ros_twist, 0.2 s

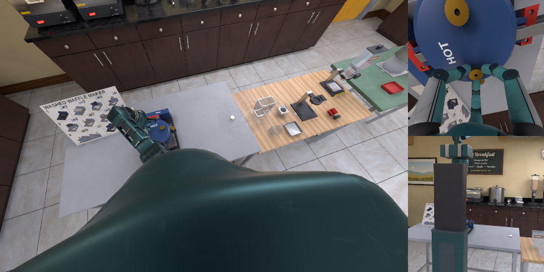R 549 204 171, -7 7 -100, -73 67 10, 25, tips 0 -20 153, 18 10 153, -19 11 153. Base. Camera 88 -18 897, 41 -13 -90, -30 -95 0

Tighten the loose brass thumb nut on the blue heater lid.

twist: {linear: {x: -0.002, y: 0.003, z: -0.004}, angular: {x: 0.00, y: -0.01, z: -0.96}}
gripper: {position: 0.010}
thumb: {thumb_x: 0.000, thumb_y: -0.005, thumb_z: -0.002}
index: {index_x: 0.005, index_y: 0.004, index_z: -0.004}
middle: {middle_x: -0.005, middle_y: 0.002, middle_z: -0.002}
cmd_vel: {linear: {x: 0.000, y: 0.000}, angular: {z: 0.00}}
